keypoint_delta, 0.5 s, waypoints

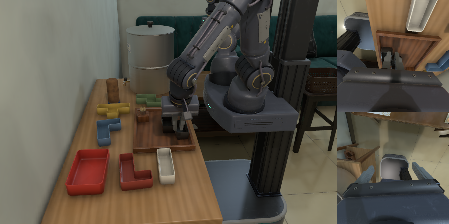R 242 375 1602, 0 100 0, 96 0 29, 110. L 32 474 807, -3 94 34, -100 0 -9, 10. Base. Camera 556, 0 46 89, 100 0 0

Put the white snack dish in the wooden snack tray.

R499500500 L459497423510514426502514426 B500500500
